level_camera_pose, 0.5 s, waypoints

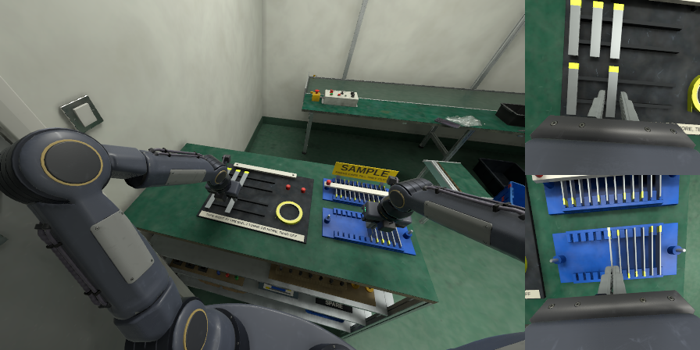R 355 558 338, 6 97 24, 97 0 -22, 2. L -122 579 471, 9 94 33, 96 0 -27, 27. Base. Camera 636, 0 70 72, 100 0 0
R589640335506597524597500478002 L469645368509594533596500473027 B500500500

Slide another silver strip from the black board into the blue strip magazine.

R589640335505597524597500477000 L469645368509594532596500473027
